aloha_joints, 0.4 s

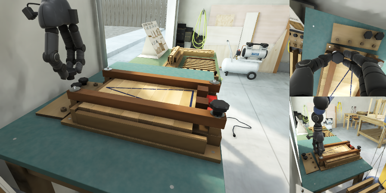R joints 102 5 -128 80 -55 17 -130, 853 50 155, 1 0 -100, 44 -90 0, 30, tips 0 -27 176, 15 25 178, -15 26 178. Torso joints 852. Base. Camera 416 316 310, 49 -74 -46, -83 -55 1
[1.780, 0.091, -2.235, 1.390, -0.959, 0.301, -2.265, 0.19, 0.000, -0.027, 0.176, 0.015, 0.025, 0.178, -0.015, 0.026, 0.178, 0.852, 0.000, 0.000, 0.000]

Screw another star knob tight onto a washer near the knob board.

[1.776, 0.092, -2.239, 1.420, -0.945, 0.287, -2.466, 0.10, 0.000, -0.014, 0.172, 0.015, 0.015, 0.175, -0.015, 0.014, 0.175, 0.852, 0.000, 0.000, 0.000]
